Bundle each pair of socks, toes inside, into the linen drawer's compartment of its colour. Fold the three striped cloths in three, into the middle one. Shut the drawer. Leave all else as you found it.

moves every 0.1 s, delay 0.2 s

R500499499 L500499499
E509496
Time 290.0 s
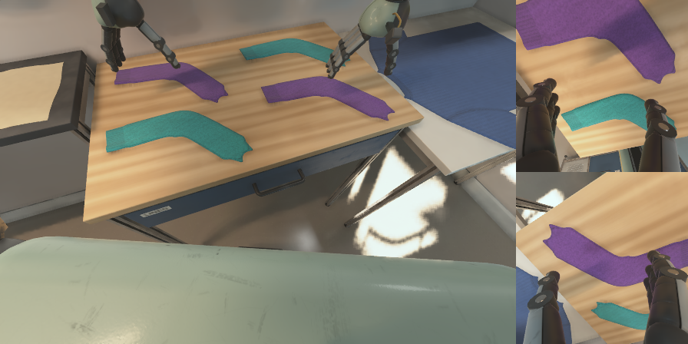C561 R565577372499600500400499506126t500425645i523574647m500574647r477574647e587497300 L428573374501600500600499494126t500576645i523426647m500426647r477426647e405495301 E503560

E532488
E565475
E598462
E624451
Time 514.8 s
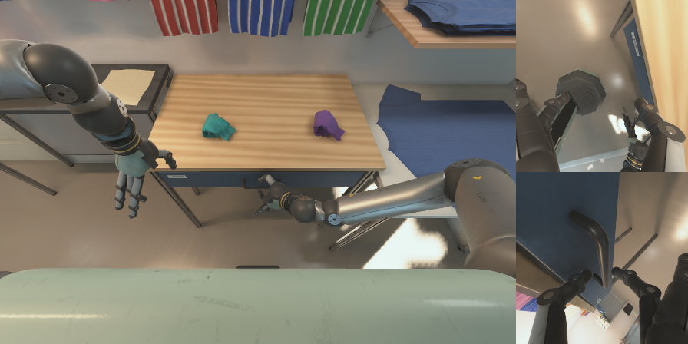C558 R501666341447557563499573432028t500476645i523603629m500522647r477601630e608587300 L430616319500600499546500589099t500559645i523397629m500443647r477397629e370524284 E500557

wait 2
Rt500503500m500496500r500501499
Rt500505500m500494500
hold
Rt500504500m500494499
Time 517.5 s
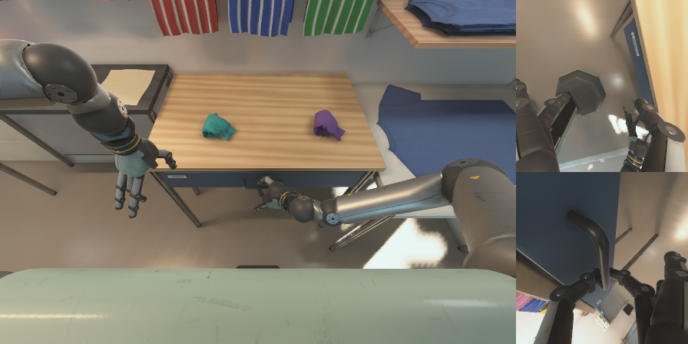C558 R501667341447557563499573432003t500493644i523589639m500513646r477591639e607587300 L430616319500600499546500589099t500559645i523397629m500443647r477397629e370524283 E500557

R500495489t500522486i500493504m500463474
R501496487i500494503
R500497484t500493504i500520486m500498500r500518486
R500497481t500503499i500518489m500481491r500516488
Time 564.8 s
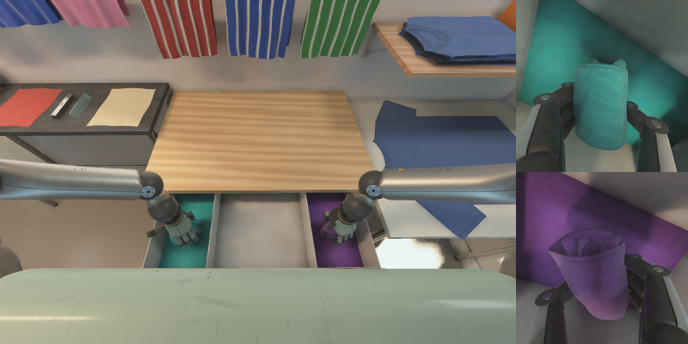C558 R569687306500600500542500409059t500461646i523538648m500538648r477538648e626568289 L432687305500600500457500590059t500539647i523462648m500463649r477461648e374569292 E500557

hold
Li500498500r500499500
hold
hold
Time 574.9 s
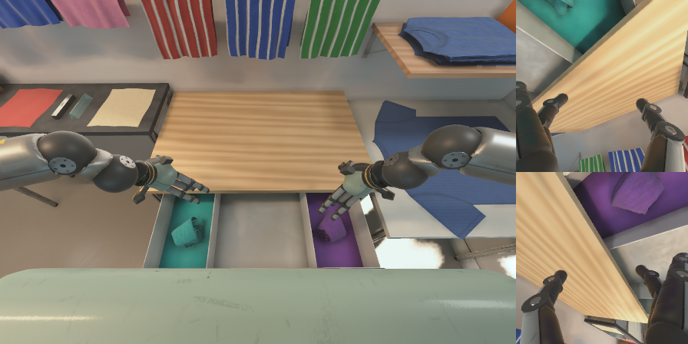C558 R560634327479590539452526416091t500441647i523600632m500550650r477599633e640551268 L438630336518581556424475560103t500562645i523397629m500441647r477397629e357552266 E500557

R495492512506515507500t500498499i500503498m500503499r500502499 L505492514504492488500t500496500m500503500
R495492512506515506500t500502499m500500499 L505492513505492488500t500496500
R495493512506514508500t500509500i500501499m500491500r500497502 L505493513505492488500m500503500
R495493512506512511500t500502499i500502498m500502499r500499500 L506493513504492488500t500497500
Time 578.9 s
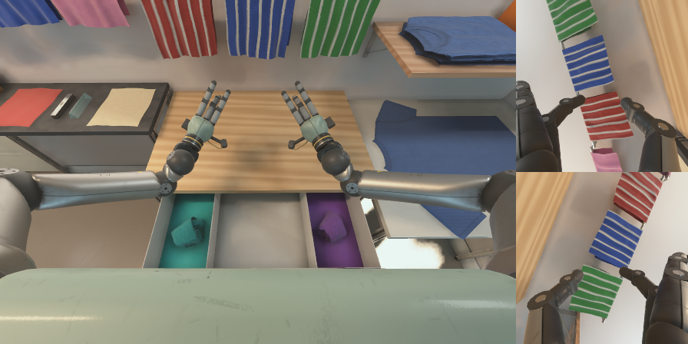C558 R532607388464486592462412472053t500463645i523598634m500534646r477599632e616586292 L464607390535482592468590530053t500538645i523399630m500467646r477399631e383586292 E500557

R492495514506499515500t500501500i500504497m500499500 L507496511505500488500t500499500m500500501
R493496512505500513500t500504500m500495500e474515511 L507496510505500489500t500500501m500496501r500497498
R494496510504500512500t500508499i500496503m500490498r500501499 L506496509504500490500t500499500i500497497m500499500r500496496
R494496509504500510500t500501500i500501500m500499500r500503497 L505497508503500491500i500497498r500497497
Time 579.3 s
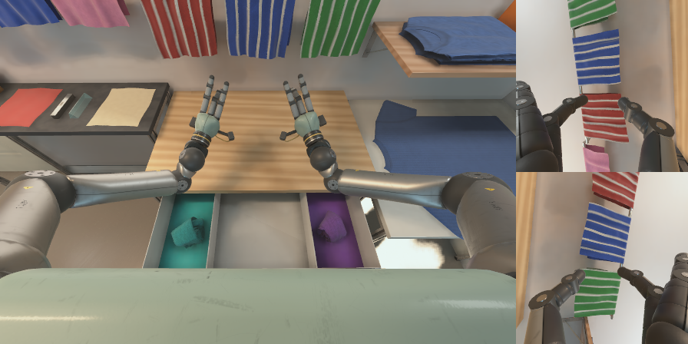C558 R529605395468470590484408464047t500466645i523602630m500531646r477599632e606593296 L466605395531469590485592537047t500534645i523400631m500470647r477400632e392593296 E500557

R495497507503500508500t500500501m500503501r500503498 L504498506503500493500t500498500r500498498
R496498505503500506500t500498501 L504498504503500495500t500499500i500497497
R498498504502500504500r500504496 L502498502502500496500
R499498502501500503500m500501500 L501498501i500499499
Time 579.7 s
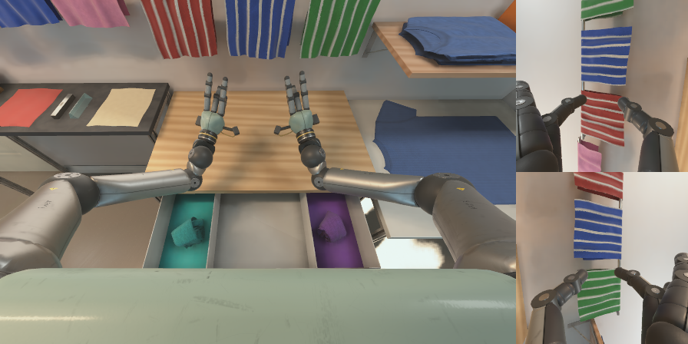C558 R527604399473462588497409459043t500468645i523602630m500529646r477600632e599598298 L468605399527461588497591541046t500533645i523399630m500469647r477397629e399598297 E500557

R499498500 L501498501500500499500
hold
R500499499 L500499499
hold
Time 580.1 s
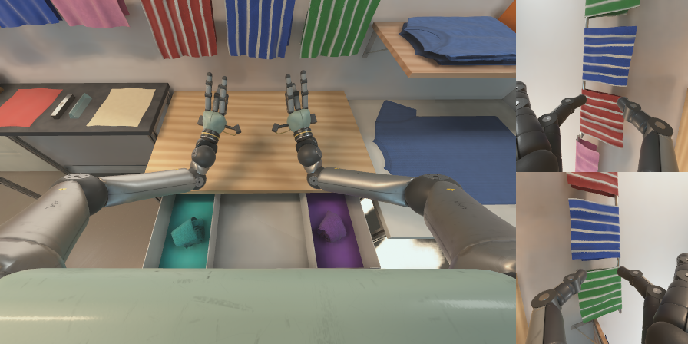C558 R526604400474459588500409458045t500468645i523602629m500531647r477602629e597599298 L469604400526459588500591542046t500533645i523397629m500469647r477397629e400599298 E500557

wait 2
B501500500
B507500500
B518500500
B529500500
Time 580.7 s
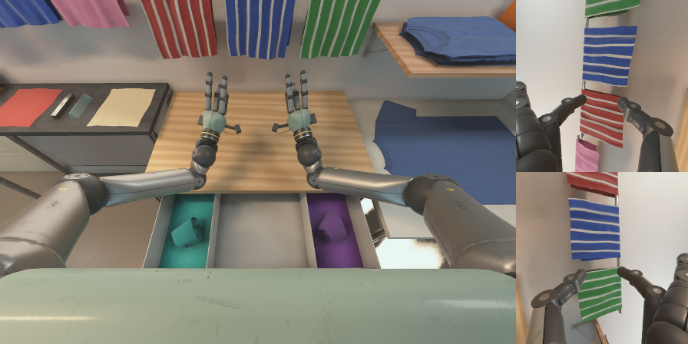C557 R526603400474459588500409458045t500468645i523602629m500531647r477603629e597599299 L469604400526459588500591542046t500533645i523397629m500469647r477397629e400599298 E500557

B538500500
B545500500
B546500500
B543500500
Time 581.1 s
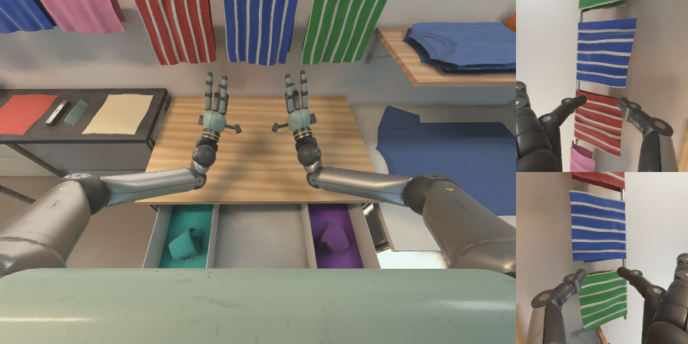C558 R526604401474460588500409458045t500468645i523602629m500531647r477603629e597599298 L469604401526460588500591542046t500533645i523397629m500469647r477397629e400599298 E500557

B537500500
B527500500
B516500500
hold
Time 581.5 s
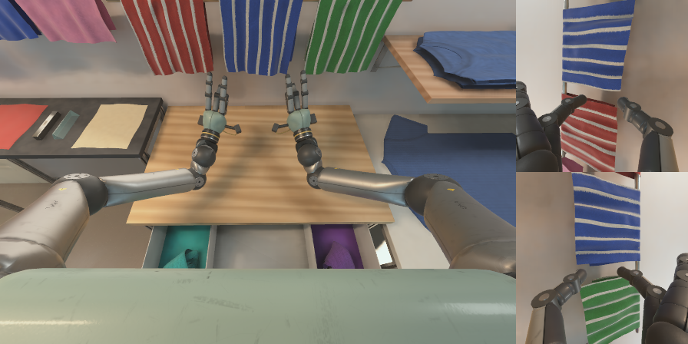C558 R526604399474460588500409458045t500468645i523602629m500531647r477603629e597599297 L469604399526460588500591542046t500533645i523397629m500469647r477397629e400598296 E500557

hold
hold
hold
hold
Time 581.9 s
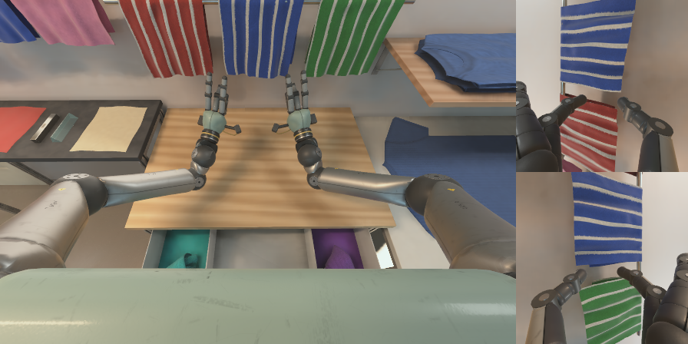C557 R526603400474459587500409458045t500468645i523602629m500531647r477603629e597599299 L469604400526459588500591542046t500533645i523397629m500469647r477397629e400599298 E500557

hold
R500499499
hold
hold
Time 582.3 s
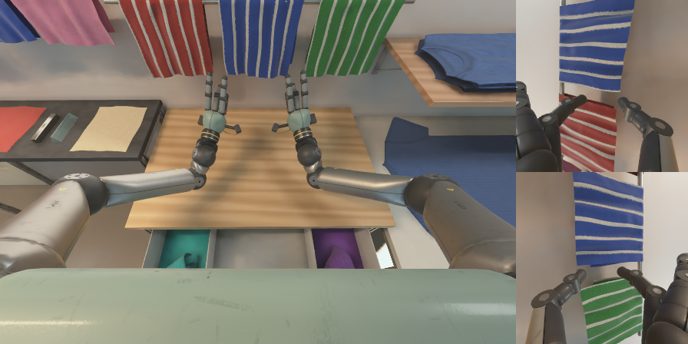C558 R526604400474459588500409458045t500468645i523602629m500531647r477603629e597599298 L469604400526460588500591542046t500533645i523397629m500469647r477397629e400599297 E500557

hold
R499500502 L501499502
R498501506 L502499505
R496503510501501501500 L504498509501499499500
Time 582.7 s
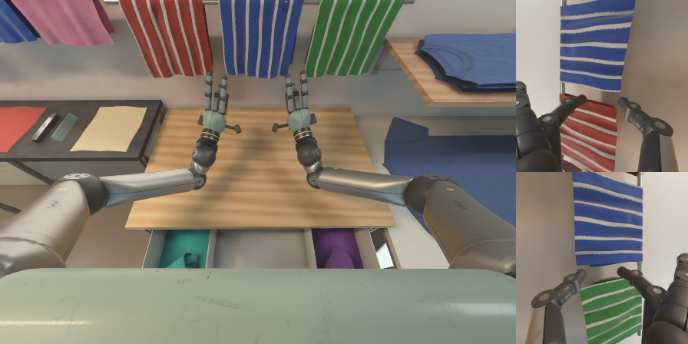C558 R526604401474459588500409458045t500468645i523602629m500531647r477603629e597599298 L469604401526460588500591542046t500533645i523397629m500469647r477397629e400599298 E500557

R495505514502501501500 L505498513502499499500
R495505516 L505498515502499500500
R495504517501501500500 L505498516501498500500
R495503517501502501500 L505498515501498499500
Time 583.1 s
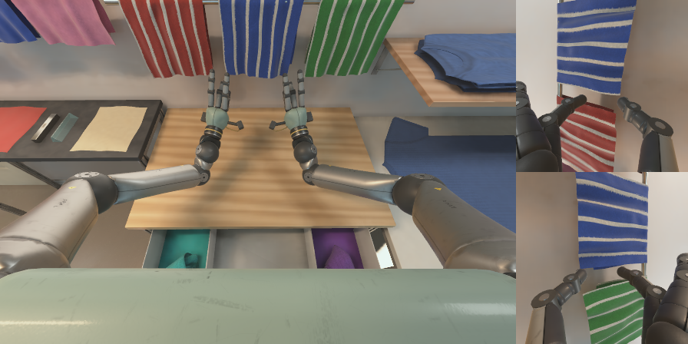C558 R524606406475458587500410456045t500468645i523602629m500531647r477603629e592601300 L471604405525458587500590544046t500533645i523397629m500469647r477397629e404600299 E500557

R496503517501502501500 L504497515502499499500
R497502517502501500500 L503498516
R497501517502501500500 L503498516501499499500
R498500518501501501500 L502498515501498499500
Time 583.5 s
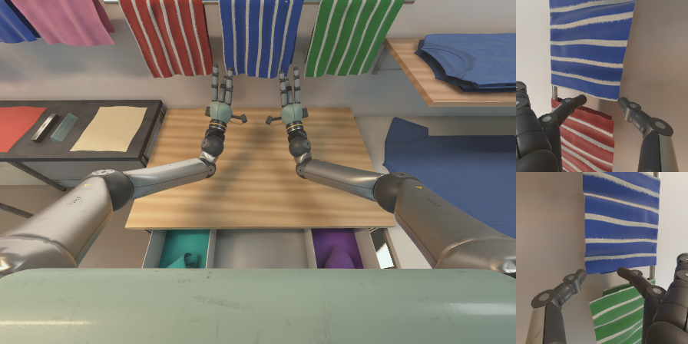C558 R522608415477455587500411454045t500468645i523602629m500531647r477603629e579604302 L473603414523455587500589546046t500533645i523397629m500469647r477397629e413601302 E500557

R498499518 L502498515
R498498518500501500500 L501497516e520498509
R498498518 L501497516e520496509
R499497518 L501498516500500500500
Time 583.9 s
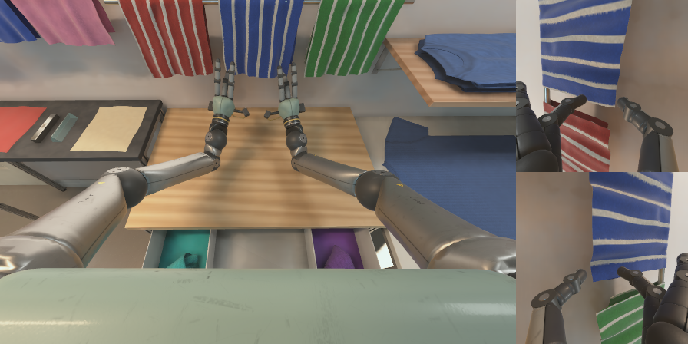C558 R521608423479454586500412453045t500468645i523602629m500531647r477603629e568604305 L473603421521454586500588547046t500533645i523397629m500469647r477397629e421602305 E500557

R500497516500500500500 L501499514
R500496512 L501498510
R500498507 L500498506
L500498502
